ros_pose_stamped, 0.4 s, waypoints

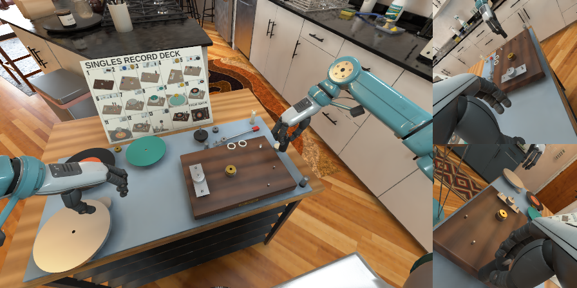R 460 -354 128, 0 0 -100, 10 100 0, 18, tips 15 30 124, 24 63 125, 6 64 125. L 390 148 173, 1 1 -100, -41 91 0, 50, tips 15 -15 124, 24 -80 125, 6 -79 125. Base. Head -18 49. Camera 143 -24 560, 63 -20 -75, -30 -95 0
right_pose: {position: {x: 0.4600, y: -0.3544, z: 0.1281}, orientation: {x: 0.049, y: 0.999, z: -0.001, w: 0.000}}
right_gripper: {position: 0.0181}
right_thumb: {thumb_x: 0.0150, thumb_y: 0.0302, thumb_z: 0.1240}
right_index: {index_x: 0.0235, index_y: 0.0631, index_z: 0.1252}
right_middle: {middle_x: 0.0059, middle_y: 0.0637, middle_z: 0.1251}
left_pose: {position: {x: 0.3899, y: 0.1476, z: 0.1726}, orientation: {x: -0.210, y: 0.978, z: 0.003, w: 0.003}}
left_gripper: {position: 0.0497}
left_thumb: {thumb_x: 0.0149, thumb_y: -0.0148, thumb_z: 0.1241}
left_index: {index_x: 0.0242, index_y: -0.0795, index_z: 0.1254}
left_middle: {middle_x: 0.0061, middle_y: -0.0794, middle_z: 0.1251}
base: {forward: 0.0000, left: 0.0000, turn_left: 0.000}
head: {pan: -0.310, tilt: 0.848}

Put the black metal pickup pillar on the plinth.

right_pose: {position: {x: 0.4944, y: -0.3196, z: 0.1354}, orientation: {x: -0.100, y: 0.995, z: 0.000, w: -0.003}}
right_gripper: {position: 0.0037}
right_thumb: {thumb_x: 0.0164, thumb_y: 0.0469, thumb_z: 0.1188}
right_index: {index_x: 0.0228, index_y: 0.0549, index_z: 0.1230}
right_middle: {middle_x: 0.0057, middle_y: 0.0553, middle_z: 0.1219}
left_pose: {position: {x: 0.3899, y: 0.1476, z: 0.1727}, orientation: {x: -0.210, y: 0.978, z: 0.002, w: 0.003}}
left_gripper: {position: 0.0495}
left_thumb: {thumb_x: 0.0147, thumb_y: -0.0147, thumb_z: 0.1242}
left_index: {index_x: 0.0242, index_y: -0.0797, index_z: 0.1254}
left_middle: {middle_x: 0.0061, middle_y: -0.0790, middle_z: 0.1248}
base: {forward: 0.0000, left: 0.0001, turn_left: 0.000}
